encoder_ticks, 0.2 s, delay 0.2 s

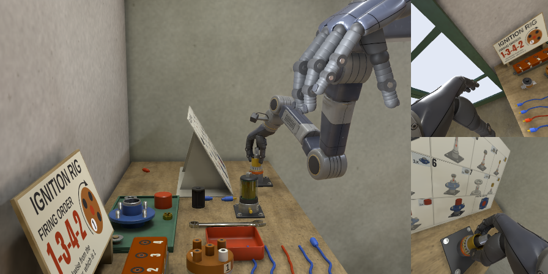R joints 85 20 -4 95 10 -79 -12, 186 -653 93, 0 0 -100, 38 -92 0, 31, tips 15 21 125, 24 67 126, 6 67 126, -10 43 56, -22 42 51. L joints 82 87 -47 98 84 -98 12, 427 410 411, 0 0 -100, -100 0 0, 96, tips 15 12 123, 21 -106 124, 4 -106 125, -13 -107 122, -28 -104 102. Torso joints 671. Base. Camera 702 902 461, -20 -96 -17, -98 21 0
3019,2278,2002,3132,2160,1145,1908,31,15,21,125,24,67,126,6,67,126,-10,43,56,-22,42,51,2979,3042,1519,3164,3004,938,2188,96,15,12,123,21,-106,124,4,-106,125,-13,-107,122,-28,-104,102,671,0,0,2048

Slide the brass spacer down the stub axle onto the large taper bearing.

3018,2288,2004,3140,2160,1128,1911,46,16,13,124,24,78,125,6,79,125,-10,42,58,-21,41,52,2979,3042,1518,3164,3004,938,2188,96,15,12,123,21,-106,124,4,-106,125,-13,-107,122,-28,-104,102,671,0,0,2048
